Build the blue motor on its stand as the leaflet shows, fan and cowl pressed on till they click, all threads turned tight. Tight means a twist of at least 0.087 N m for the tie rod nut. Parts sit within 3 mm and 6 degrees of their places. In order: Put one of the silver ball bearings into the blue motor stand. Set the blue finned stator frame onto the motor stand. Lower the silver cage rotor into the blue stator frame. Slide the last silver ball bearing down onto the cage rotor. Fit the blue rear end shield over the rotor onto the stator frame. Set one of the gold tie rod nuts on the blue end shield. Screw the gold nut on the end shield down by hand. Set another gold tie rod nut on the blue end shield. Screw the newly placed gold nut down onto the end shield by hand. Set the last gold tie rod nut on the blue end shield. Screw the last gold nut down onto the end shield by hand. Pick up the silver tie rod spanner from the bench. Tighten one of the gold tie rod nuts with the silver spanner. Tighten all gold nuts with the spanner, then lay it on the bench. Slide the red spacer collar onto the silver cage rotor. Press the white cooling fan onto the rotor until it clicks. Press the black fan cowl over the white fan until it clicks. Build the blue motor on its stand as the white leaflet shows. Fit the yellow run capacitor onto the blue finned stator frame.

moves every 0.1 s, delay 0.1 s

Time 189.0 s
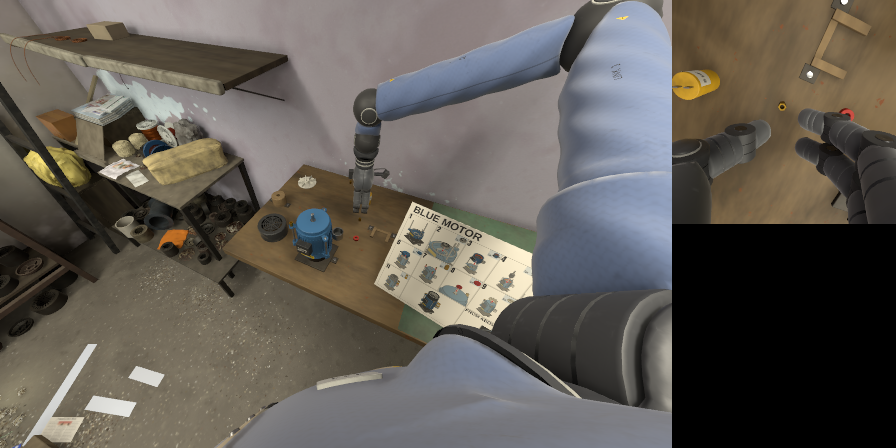C549 R522663405501600499490499401024t500476676i515523678m485522678e613529374 E480549

R500504499
hold
hold
hold
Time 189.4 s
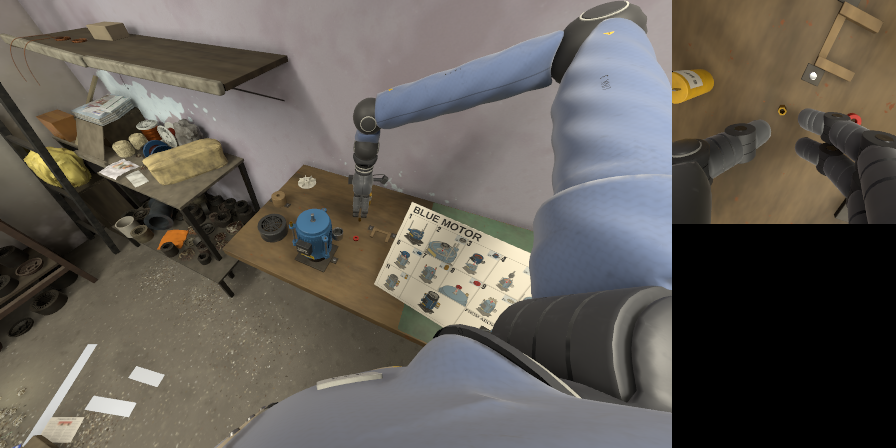C549 R522666406500600500489500401024t500476676i515523678m485522678e613532374 E480549

hold
hold
R498498499
hold
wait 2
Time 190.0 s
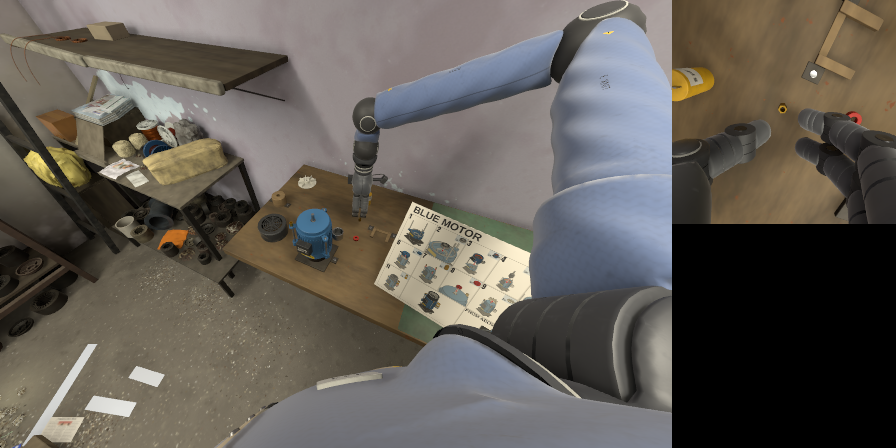C549 R522666406500600500489500401024t500476676i515523678m485522678e613531374 E480549

R499506499
R499514500500501500500
R499522500
R499525501501501500500
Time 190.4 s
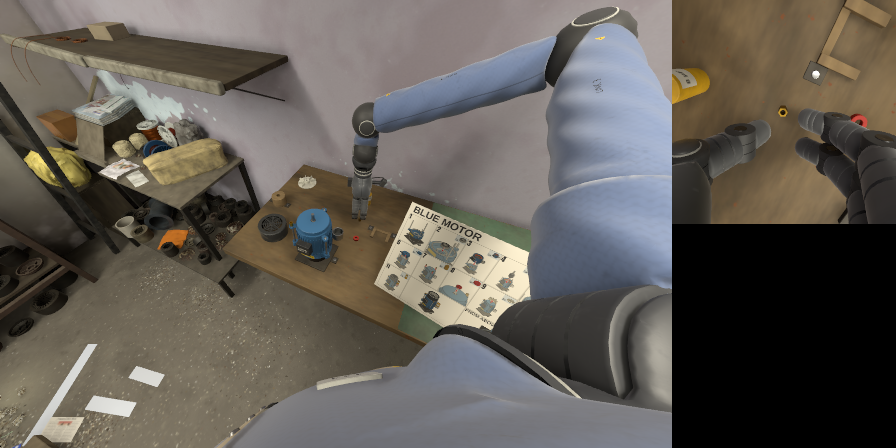C549 R522672406501600500489500401024t500476676i515523678m485522678e612535376 E480549

R499521500
R500514499500501500500e501516502
R500506498e504513500
Re504506499
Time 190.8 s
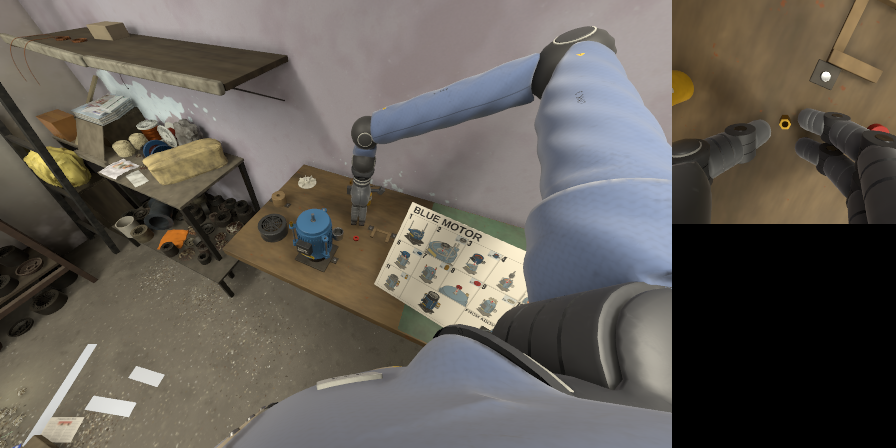C549 R522679406501600500487500401024t500476676i515523678m485522678e611541377 E480549

hold
hold
hold
R499501499
R499502499
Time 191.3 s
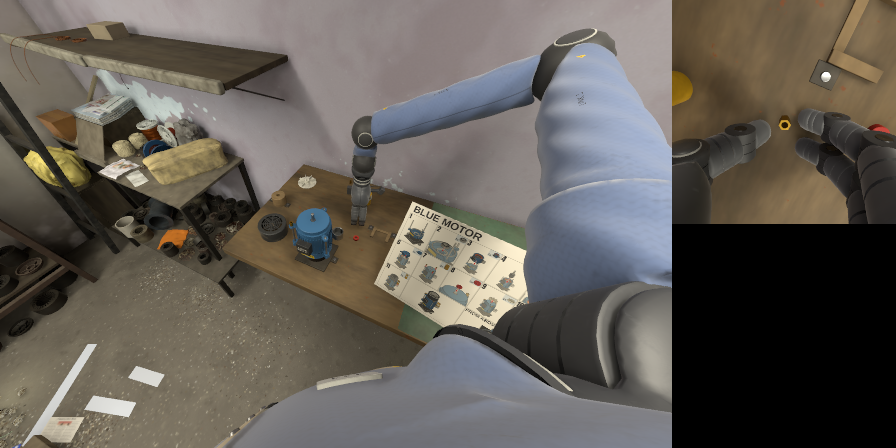C549 R522679407500600500487500401024t500476676i515523678m485522678e611541377 E480549

R500498499
hold
hold
R499499498
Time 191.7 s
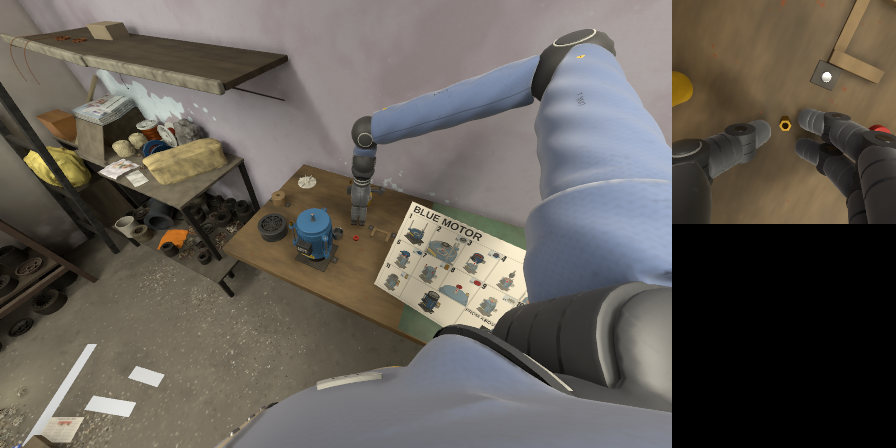C549 R522679407501600500487500401024t500476676i515523678m485522678e611541377 E480549

hold
hold
hold
Rt500504500i500496500m500496500
R500499499
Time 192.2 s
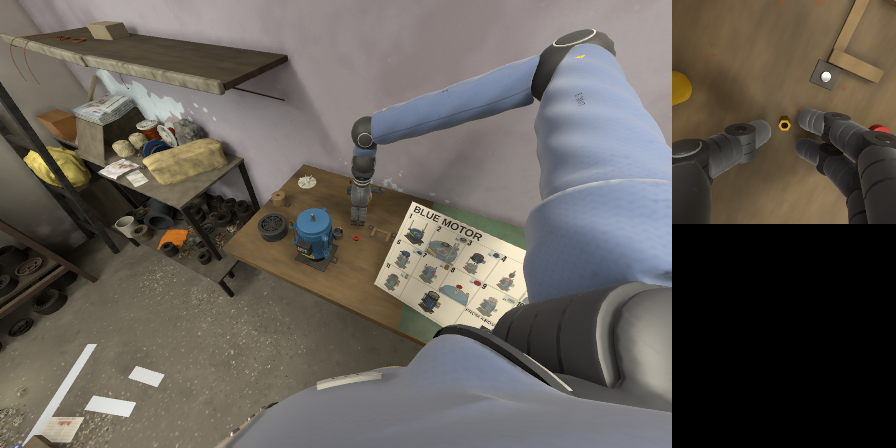C549 R522679406501600500487500401023t500476676i515522678m485522678e611541377 E480549

Rt500505500i500495500
Rt500505500i500495500m500496500
Ri500495500m500496500
Rt500505500i500495500m500496500
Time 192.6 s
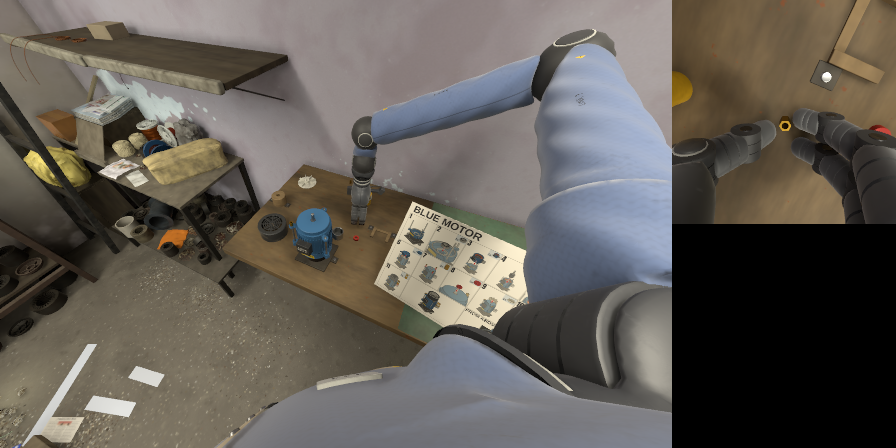C549 R522679407501600500487500401012t500482676i515516678m485517678e611541377 E480549

Rt500505500i500495500m500496500
Rt500505500i500495500m500496500
Rt500505500i500495500m500496500
Rt500499500i500500499m500496500
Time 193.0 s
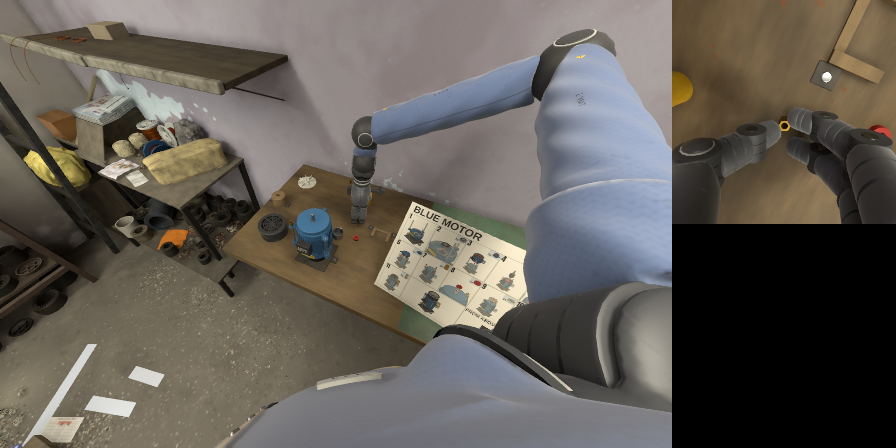C549 R522679407501600500487500401004t500486677i515512679m485512678e611541377 E480549

Ri500501499m500496500
Rt500499499m500496500
Rt500504499i500497499m500500499
Rt500508498i500493499m500498499
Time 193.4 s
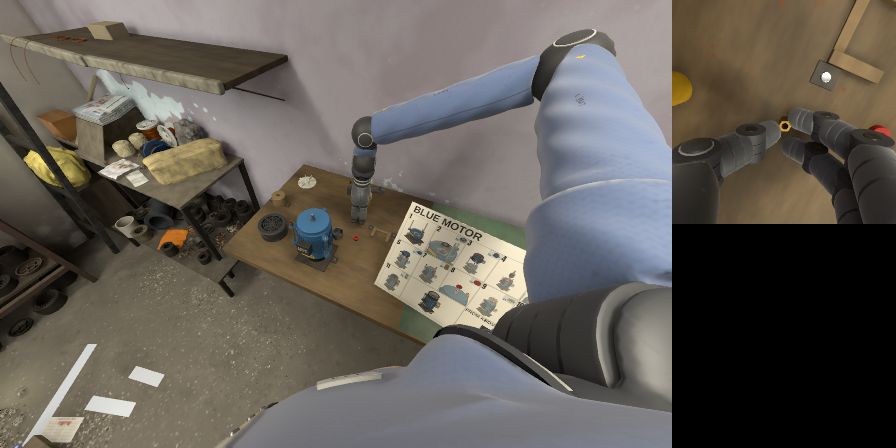C549 R522679407501600500487500401002t500486676i515513678m485508678e611541377 E480549

Rt500511496i500491497m500496497
Ri500491497m500496498
Rt500508497i500490497
hold
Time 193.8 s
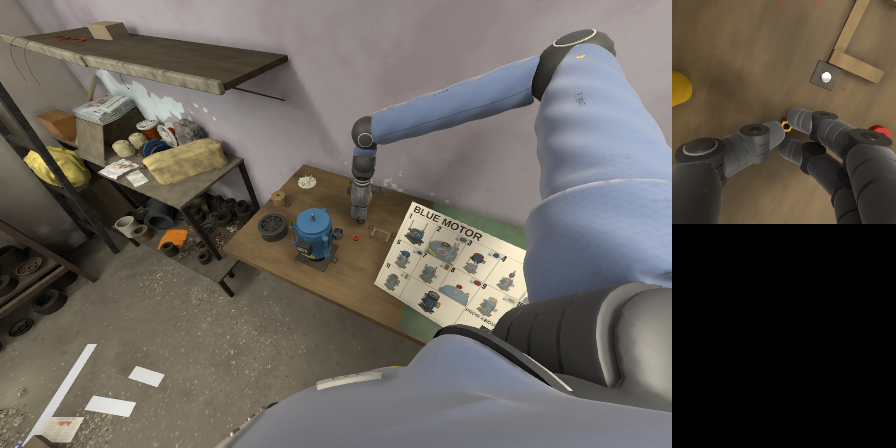C549 R522679407501600500487500401000t500489676i515512678m485505675e611541377 E480549

Rt500507497i500491497
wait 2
R500493499501499500500
R500484498501497500500
R499474493500490500500i500490496
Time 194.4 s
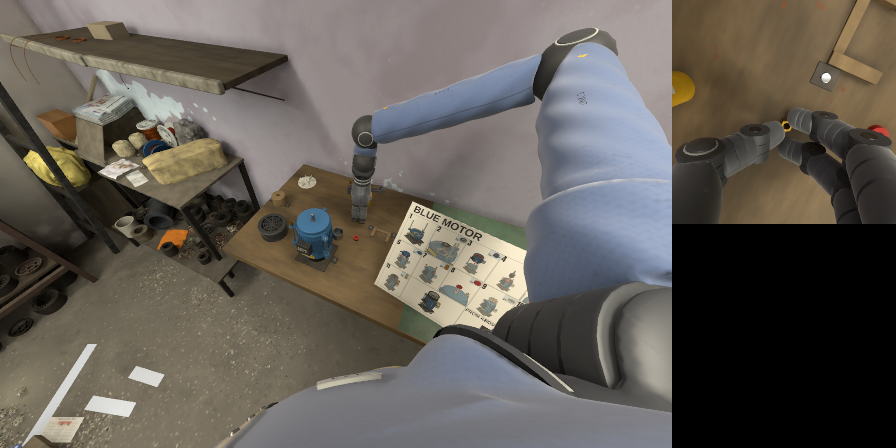C549 R522676406501600500489500401000t500489676i515512679m485505675e612539376 E480549

R499465486500481500500
R499462474500474500500e509479491
R499464462499469499500e511476490
R499467455499467499500e510480490
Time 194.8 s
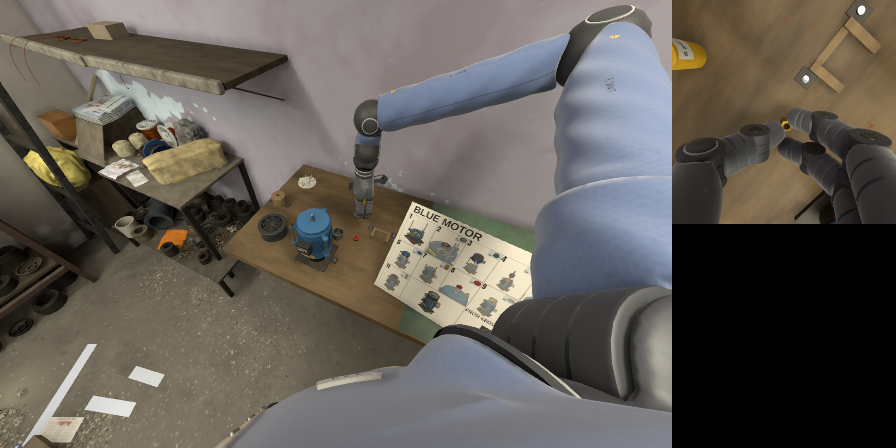C549 R522661396500600500526500403000t500489676i515512679m485505675e617530372 E480549

R499469453499468499500e508483491
R497469453499467499500e505482492
R493469454499467498500e500479495
R486469457499467498500e490478499
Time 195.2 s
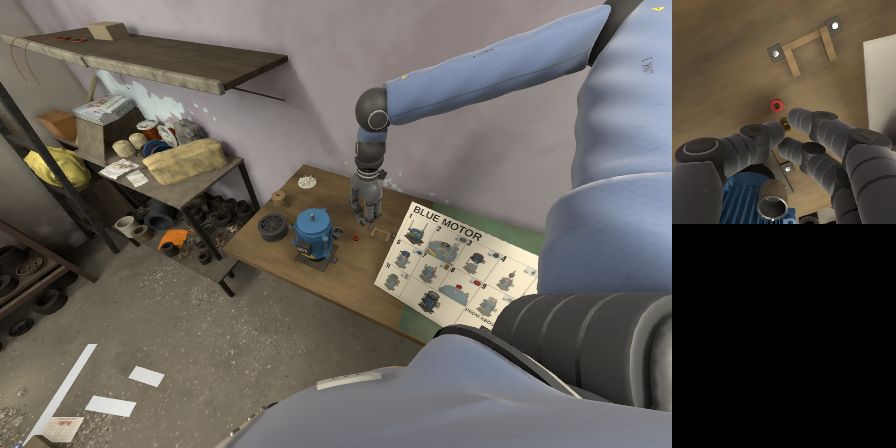C549 R521648376501600501569500428000t500489676i515512679m485505675e618521369 E480549

R477468461499466498500e480478504
R469468465499466498500e471475507
R463469469499467499500e464473507
R460470472499467499500i500489495e461472506
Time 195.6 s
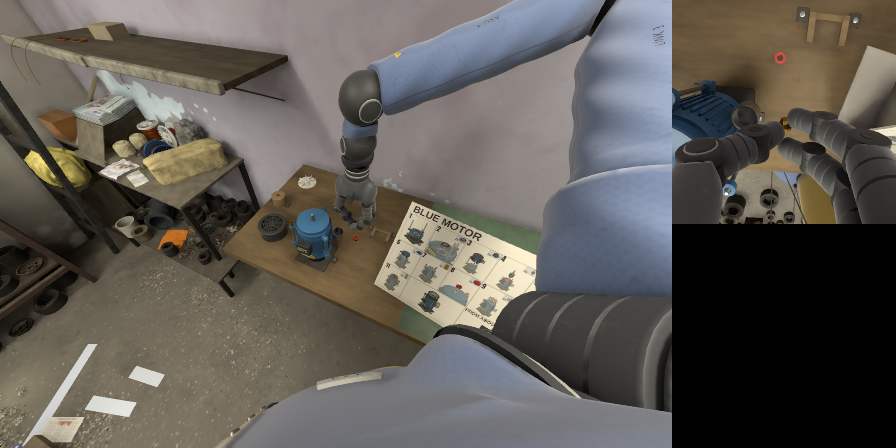C549 R509634361503600502596498471000t500489676i515512679m485505675e605509371 E480549

R460471473500467499500e459474505
R464477475500469499500e464481505
R471487480499472499500e471488504
R481498487499478500500e480496503
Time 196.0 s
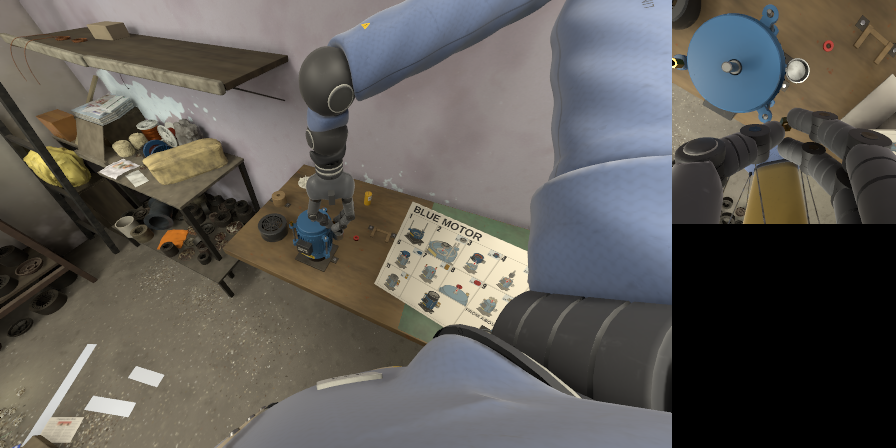C549 R494625352504600503598496518000t500489676i515512678m485505675e587498374 E480549

R490506493500485500500
R496506497500491500500
R499503498
R499500498500500501500
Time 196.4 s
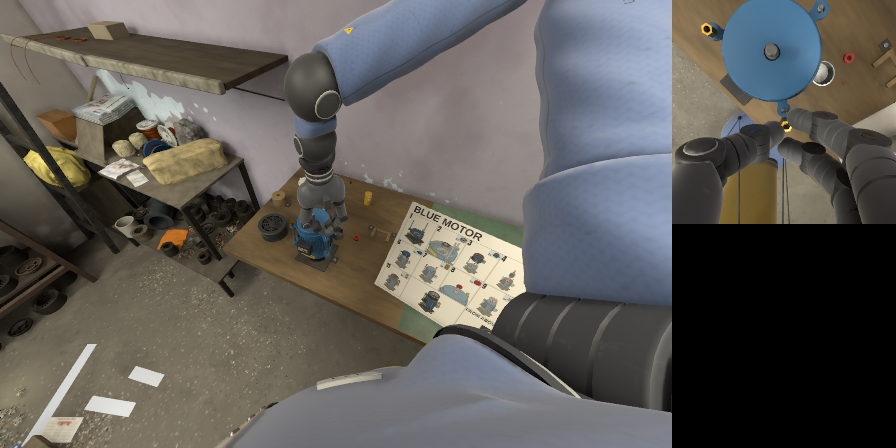C549 R491627350503600504594496533000t500489676i515512678m485505675e583499375 E480549

R499499498
hold
R499504498501500499500
R499511498504500497500
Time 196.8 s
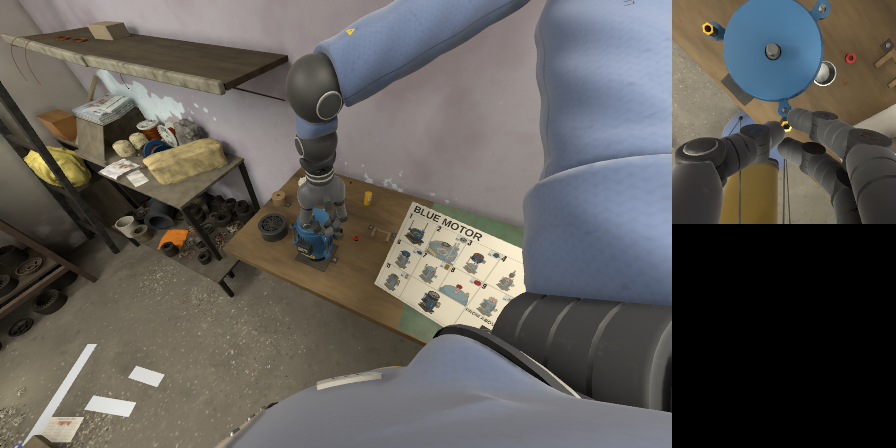C549 R491628350503600504595496532000t500489676i515512678m485505675e582499375 E480549

R499516498505500497500
R499516498503500498500t500506498i500489495
R500511499502500499500
hold
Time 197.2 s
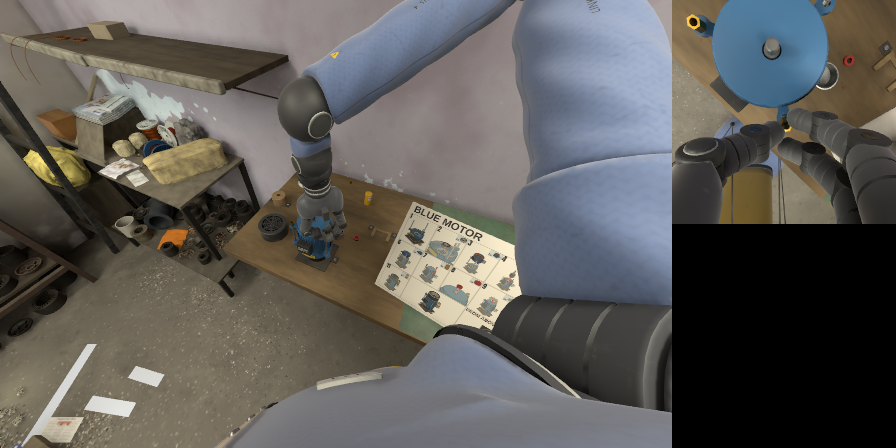C549 R492635350506599509594491532000t500489676i515512678m485505675e575502378 E480549

R500499498
hold
hold
R498499498
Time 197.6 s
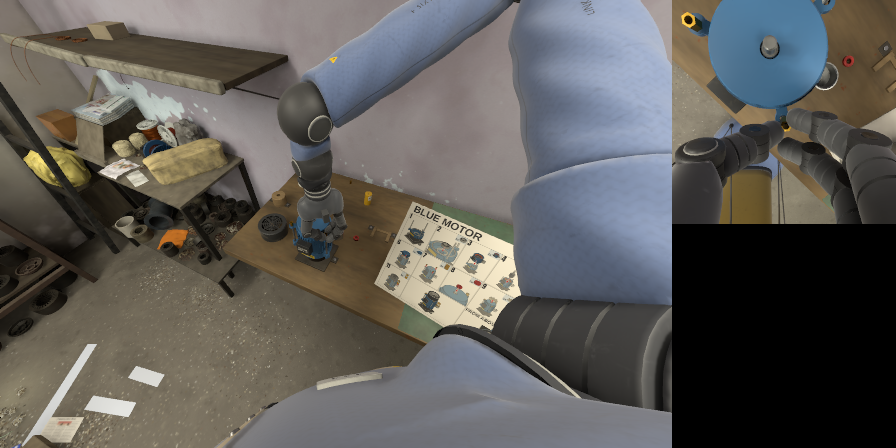C549 R491635350506599510594491532000t500489676i515512678m485505675e574502378 E480549

R498500498
R499502498
R499503499
R499503499
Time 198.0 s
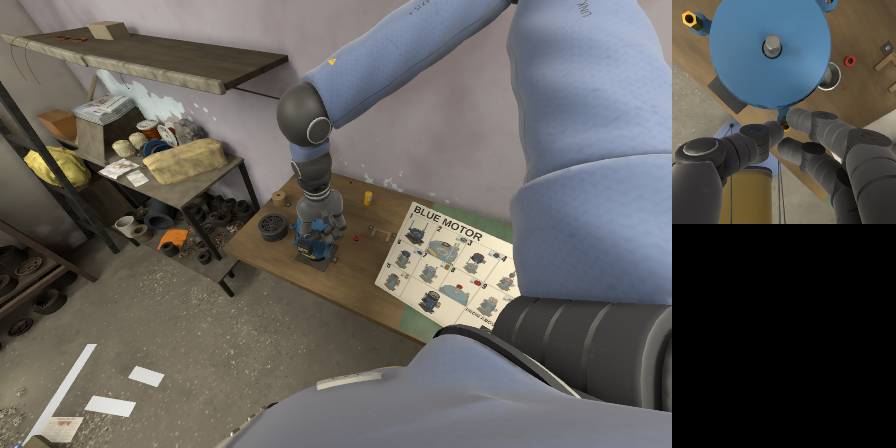C549 R491636350506599509594491532000t500489676i515511677m485505675e574503379 E480549

R500498499
hold
hold
R499499498
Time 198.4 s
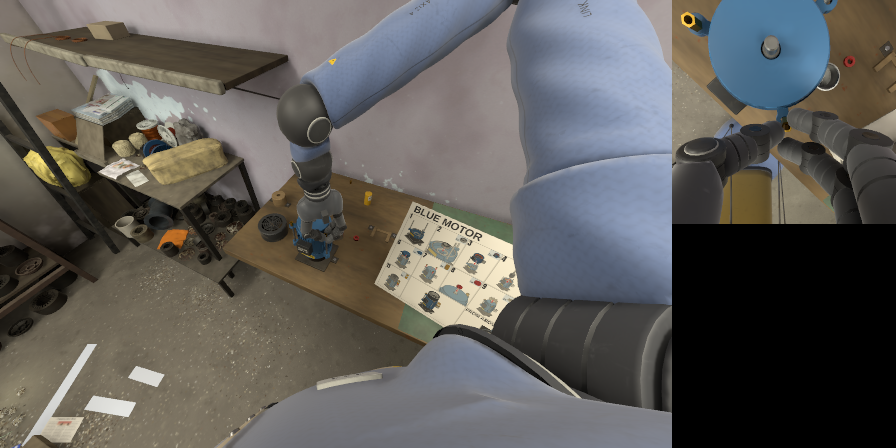C549 R491636350506599509594491532000t500489676i515512678m485505675e574503379 E480549

hold
hold
R499497500500501499500
R499496500
hold
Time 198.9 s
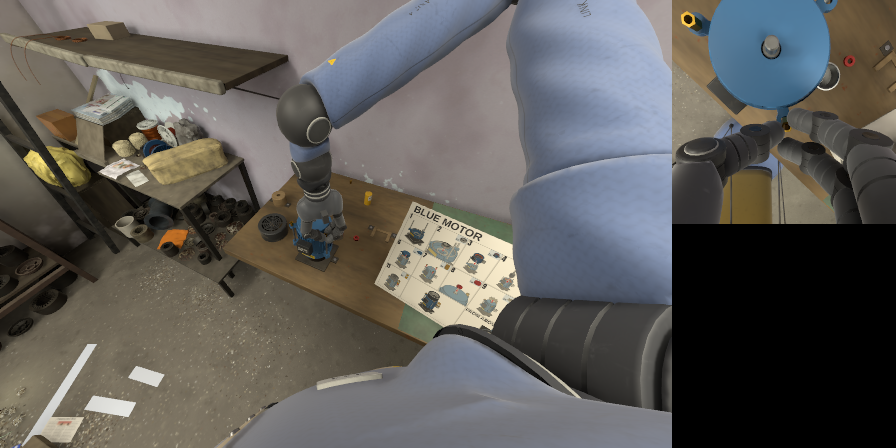C549 R491635350507599509595490531000t500489676i515512678m485505675e573502378 E480549

hold
hold
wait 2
R499500499501499500500
R500501499
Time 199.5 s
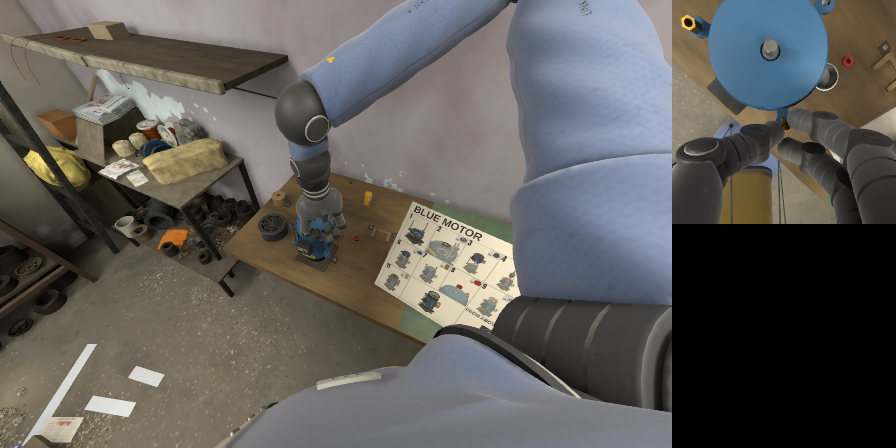C549 R491635350507599510594490532000t500489676i515512678m485505675e573502379 E480549

R500502499
R499502499
R499503499
R499503499
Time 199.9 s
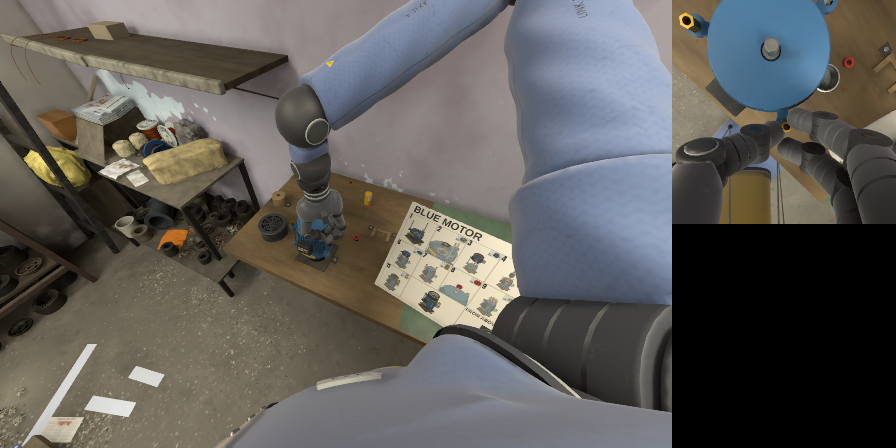C549 R491637351507599510594490532000t500489676i515512678m485505675e573503379 E480549

R499498499
hold
hold
hold
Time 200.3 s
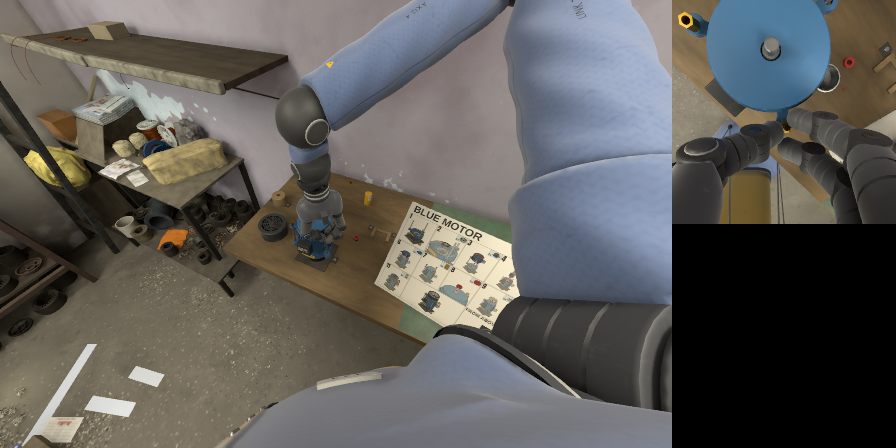C549 R491637351507599510594490532000t500489676i515512678m485505675e573503379 E480549

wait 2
Rt500504498i500493497
Rt500501500i500499500
Rt500499500i500501500m500501500
Rt500497500i500502500m500503500
Rt500496499i500503499m500505500
Rt500497500i500503500
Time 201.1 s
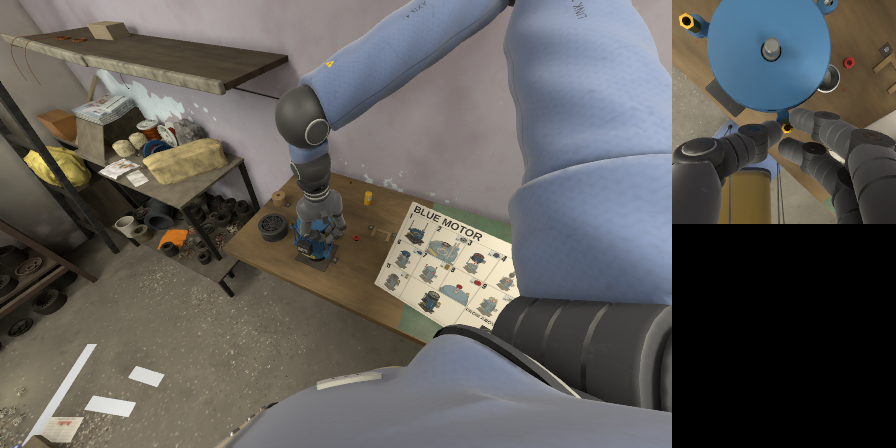C549 R491637351507599510594490532003t500486676i515515678m485507675e573503379 E480549

Rt500497500i500502500m500504501
Ri500500501m500505501
Rm500505502
Rm500505502
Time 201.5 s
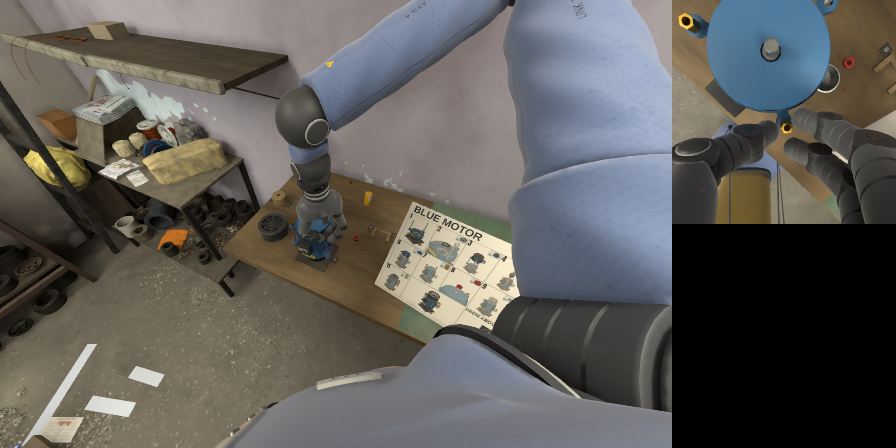C549 R491637351507599510594490532009t500483676i515516679m485513676e573503379 E480549

hold
Ri500500499
hold
R500499499499501501500
R499499500498503502500t500499500
R499499501497505503500
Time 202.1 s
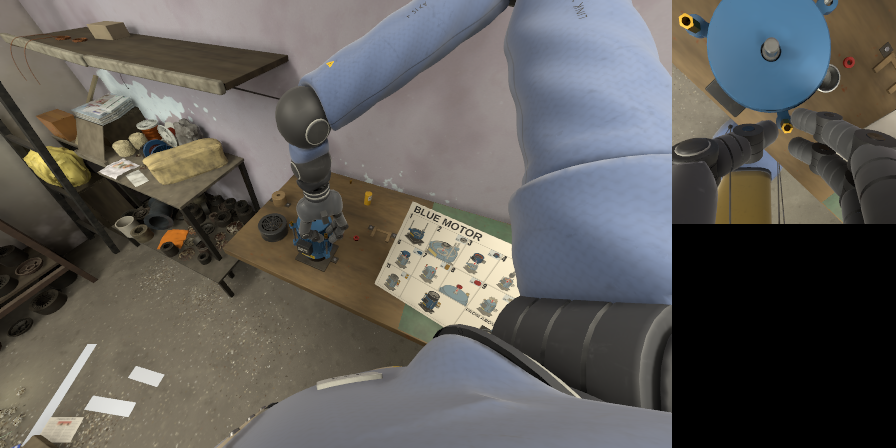C549 R491637351506599509595491531010t500483676i515516678m485515678e576504379 E480549

R499499502495508504500
R499500503494509504500
R499500502496507504500
R499499500498505503500
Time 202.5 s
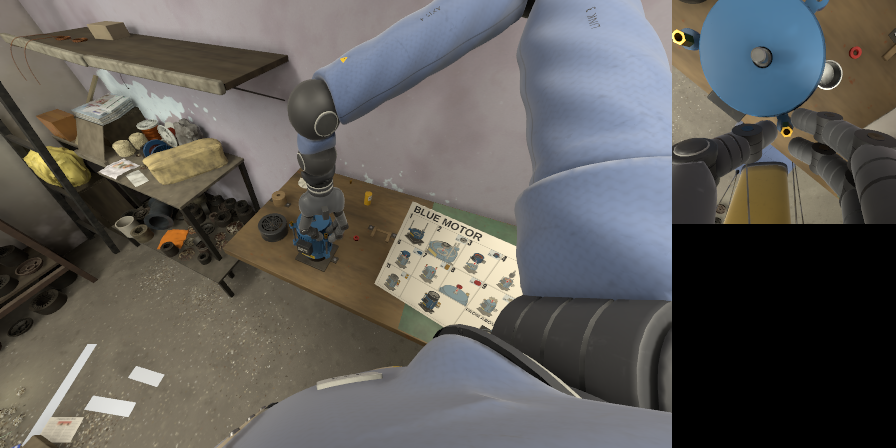C549 R491637352501600501598498520011t500482676i515516678m485515678e585508379 E480549

R499499499499502501500
hold
hold
hold
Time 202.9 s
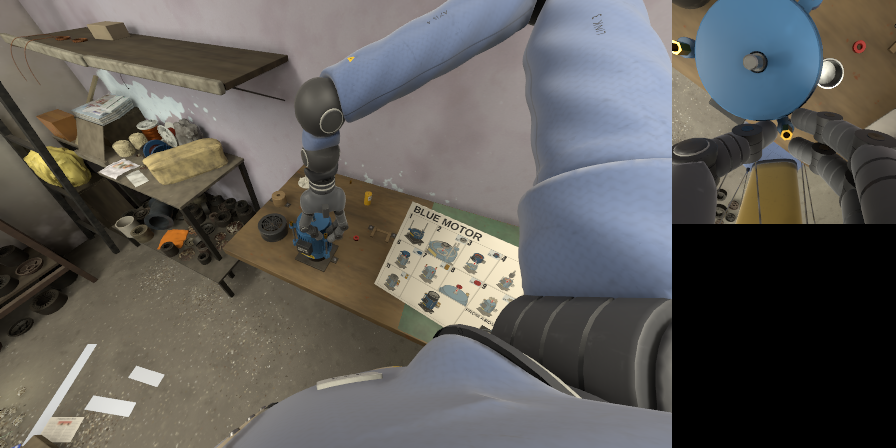C549 R491637352500600500598500518011t500482676i515516678m485515678e586509379 E480549

hold
hold
hold
R500499498
